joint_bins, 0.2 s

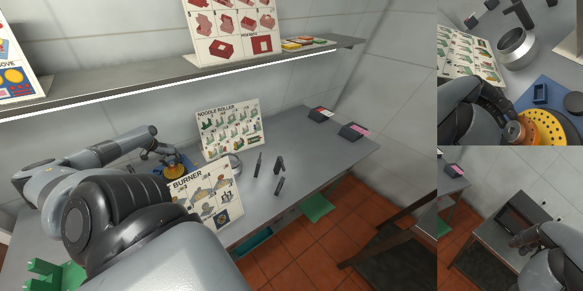R joints 46 99 -13 100 -85 83 -159, 509 -330 587, 0 0 -100, 100 0 0, 96, tips 17 -13 122, 29 106 123, 6 107 125, -18 107 121. L joints -46 57 30 85 104 -50 -60, 229 671 118, -2 1 -100, -99 16 2, 33, tips 17 -22 123, 26 -72 125, 6 -71 124, -13 -40 67. Torso joints 857. Base. Head 54 43. Camera 98 67 767, 43 60 -68, 81 -58 0

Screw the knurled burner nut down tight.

127 128 128 129 128 127 128 255 128 128 128 128 128 128 128 128 128 128 128 128 107 132 117 154 91 176 213 87 128 128 128 128 128 128 128 128 128 128 128 128 129 128 128 128 128 128
